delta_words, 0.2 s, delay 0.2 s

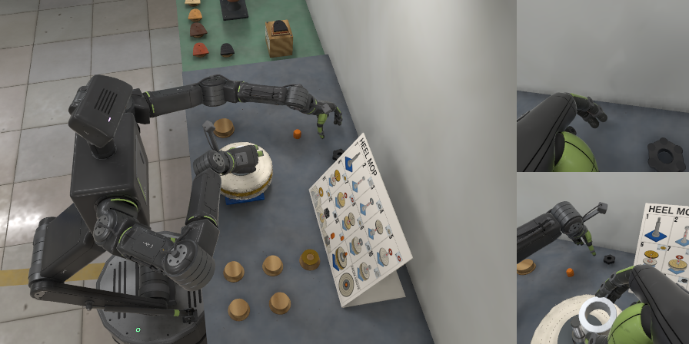R -75 1148 921, -13 79 60, 98 0 22, 41, tips 16 21 124, 24 77 125, 6 77 125, -10 43 56, -22 42 51. L 223 1299 1152, 23 95 -20, -67 1 -74, 70, tips 15 -4 124, 24 -89 125, 6 -89 125, -10 -40 66, -21 -39 60. Base. Camera 2182, -2 80 60, 100 2 0

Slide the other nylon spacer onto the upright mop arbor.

R left 4 down 6 away 13 tipaway 0 close 15t504541484i498479495m499481494r500500500l501500500 L right 0 tipaway 0t500500500i500500500m500500500r500500500l500500500 B500500500
